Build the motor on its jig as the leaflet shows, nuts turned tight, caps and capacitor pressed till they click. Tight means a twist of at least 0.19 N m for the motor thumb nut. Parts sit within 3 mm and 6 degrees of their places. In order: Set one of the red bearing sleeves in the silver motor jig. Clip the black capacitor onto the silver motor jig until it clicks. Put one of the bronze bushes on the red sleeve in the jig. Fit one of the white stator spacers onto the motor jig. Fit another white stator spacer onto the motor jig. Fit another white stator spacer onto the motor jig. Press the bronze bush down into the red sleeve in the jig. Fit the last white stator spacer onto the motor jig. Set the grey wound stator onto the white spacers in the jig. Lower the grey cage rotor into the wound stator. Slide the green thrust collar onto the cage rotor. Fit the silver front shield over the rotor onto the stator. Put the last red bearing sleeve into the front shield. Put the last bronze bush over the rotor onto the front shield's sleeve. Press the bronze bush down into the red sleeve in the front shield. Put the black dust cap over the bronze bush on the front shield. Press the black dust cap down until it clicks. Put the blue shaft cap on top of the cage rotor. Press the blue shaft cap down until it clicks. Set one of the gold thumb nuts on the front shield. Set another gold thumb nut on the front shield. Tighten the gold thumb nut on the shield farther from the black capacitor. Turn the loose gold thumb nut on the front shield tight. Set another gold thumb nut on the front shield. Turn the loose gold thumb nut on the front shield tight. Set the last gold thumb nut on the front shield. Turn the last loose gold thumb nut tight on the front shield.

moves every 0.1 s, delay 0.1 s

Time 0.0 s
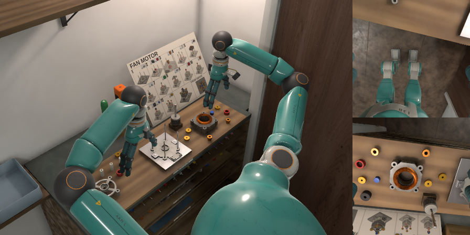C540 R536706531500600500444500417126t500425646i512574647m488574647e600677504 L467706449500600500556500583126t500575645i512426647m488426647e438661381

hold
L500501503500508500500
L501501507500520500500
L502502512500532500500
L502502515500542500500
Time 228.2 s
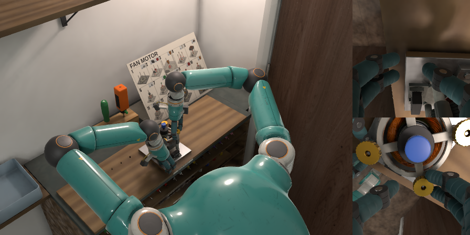C540 R499729503499600501515499599033t500477646i512530648m488525647e572682519 L484751481519596522429497571026t500522645i512479646m488478646e417675424

R486500522i500493499m500498500
R467501512i500498500
R469501493m500501500 Lt500501501
R487502479e484494497
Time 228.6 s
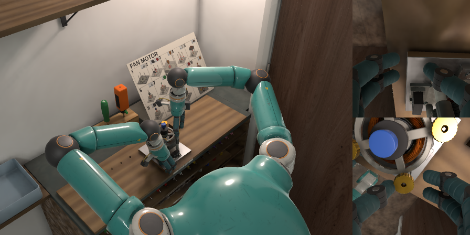C540 R495729508500600499515501599032t500473647i512521647m488521647e567683519 L484751480519596522429497571028t500523646i512479646m488478646e417675424

R514500478
R533499488 Lt500502502
R530501507m500489498
R515502521i500492498
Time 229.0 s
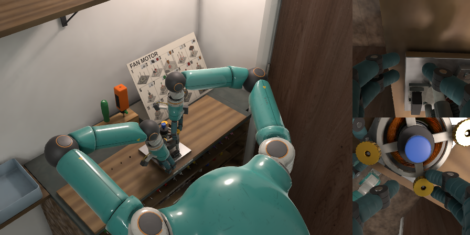C540 R497729502499600501515499599035t500477646i512530648m488527647e569681519 L484751481519596522429498571026t500522645i512479646m488478646e417675424

R486500522i500494498m500498500
R467501512i500498499
R469501493
R487501479
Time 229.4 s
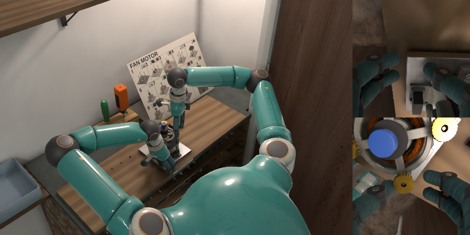C540 R493729508500600500515500599030t500474646i512522646m488522647e564682519 L484751481519596522429497571027t500523646i512479646m488478646e417675424

R514500478
R532500488
R530501506m500489498
R515502520
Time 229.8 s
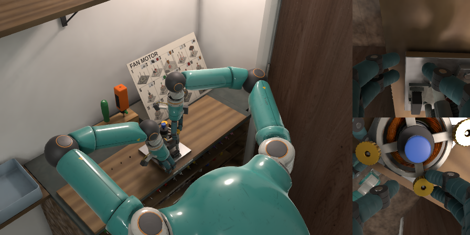C540 R499729503499600501515499599033t500477646i512530648m488525647e572682519 L484751481519596522429497571026t500522645i512479646m488478646e417675424

R487501522i500494499m500498500e491501500
R467501513i500498500e470497498
R469500493e470496497
R487501478e484498498
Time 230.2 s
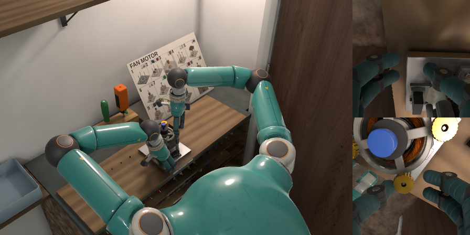C540 R495729509500600499515501599032t500472647i512522646m488522647e567682519 L484751481519596522429497571028t500523646i512479646m488478646e417675424

R514500477
R531501487m500496499
R519502500m500488497
R500502508m500492498
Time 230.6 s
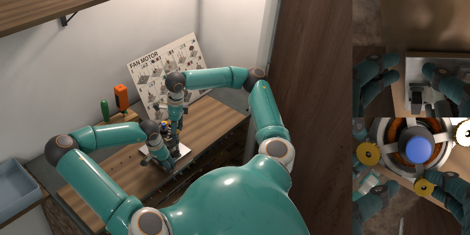C540 R496729502499600501515499599035t500477646i512530648m488528648e569681519 L484751481519596522429497571026t500522645i512479646m488478646e417675424

R491501508499500499500i500489498m500498499
Ri500491498
Ri500494498m500501500
Ri500495499
